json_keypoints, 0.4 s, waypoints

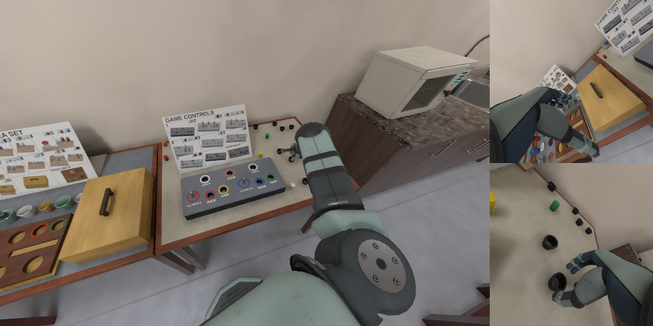R 540 -586 844, -1 0 -100, 77 -64 0, 45, tips 13 11 104, 20 68 105, 5 68 105, -8 34 56. L 437 331 1196, 1 1 -100, -100 -1 -1, 81, tips 13 10 103, 18 -89 104, 3 -89 105, -11 -90 102. Base. Head -30 49. Camera 122 -39 1519, 57 -32 -76, -49 -87 0
{"right": {"points": [540.3, -585.4, 964.5, 514.8, -565.1, 844.5, 564.5, -606.8, 844.5], "thumb": [12.7, 10.6, 104.5], "index": [19.6, 68.1, 105.5], "middle": [5.3, 67.9, 105.3], "ring": [-8.1, 34.1, 55.6]}, "left": {"points": [436.4, 329.7, 1316.1, 387.0, 330.2, 1195.7, 487.6, 330.8, 1196.5], "thumb": [12.6, 10.3, 103.3], "index": [17.7, -89.0, 104.3], "middle": [3.4, -89.5, 105.3], "ring": [-10.6, -90.1, 102.1]}, "base": [0.0, 0.0, 0.000], "head": [-0.516, 0.858]}

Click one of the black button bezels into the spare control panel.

{"right": {"points": [540.5, -587.2, 952.4, 519.1, -570.3, 832.4, 560.6, -605.1, 832.4], "thumb": [12.7, 15.6, 104.5], "index": [19.6, 63.1, 105.5], "middle": [5.3, 62.9, 105.3], "ring": [-8.1, 33.4, 55.2]}, "left": {"points": [437.5, 330.5, 1316.1, 387.1, 330.7, 1196.1, 487.7, 330.7, 1196.1]}}
